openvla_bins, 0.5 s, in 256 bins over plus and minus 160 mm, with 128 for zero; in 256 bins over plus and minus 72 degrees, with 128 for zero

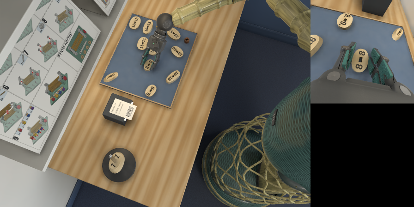R -35 -209 1476, -36 80 47, -86 -48 15, 44. Base. Camera 1369, 0 -32 -95

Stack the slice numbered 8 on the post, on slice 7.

120 142 65 128 128 127 81 128 128 128
